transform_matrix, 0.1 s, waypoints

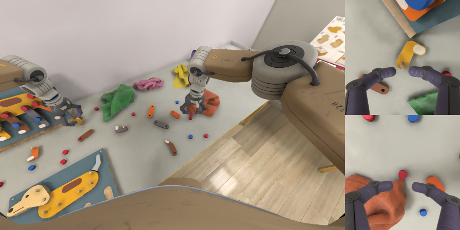R 478 -103 51, 0 0 -100, -4 100 0, 31, tips 0 -24 130, 0 24 130. L 444 512 34, 0 0 -100, 100 -3 0, 20, tips 0 18 130, 0 -19 131. Base. Head 0 53. Camera 98 3 553, 59 0 -81, 0 -100 0
right matrix: -0.999 -0.044 0.001 0.478 -0.044 0.999 0.000 -0.103 -0.001 0.000 -1.000 0.051; gripper: 0.031; thumb: 0.000 -0.024 0.130; index: 0.000 0.024 0.130
left matrix: 0.029 1.000 -0.002 0.444 1.000 -0.029 -0.002 0.512 -0.002 -0.002 -1.000 0.034; gripper: 0.020; thumb: 0.000 0.018 0.130; index: 0.000 -0.019 0.131
base: 0.000 0.000 0.000
head: 0.002 0.931

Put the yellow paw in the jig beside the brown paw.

right matrix: -0.999 -0.038 0.002 0.480 -0.038 0.999 -0.001 -0.101 -0.002 -0.001 -1.000 0.009; gripper: 0.032; thumb: 0.000 -0.024 0.131
left matrix: 0.037 0.999 0.004 0.444 0.999 -0.037 -0.001 0.511 -0.001 0.004 -1.000 0.014; gripper: 0.021; thumb: 0.000 0.019 0.130; index: 0.000 -0.018 0.131
base: 0.000 -0.001 -0.001
head: 0.004 0.931
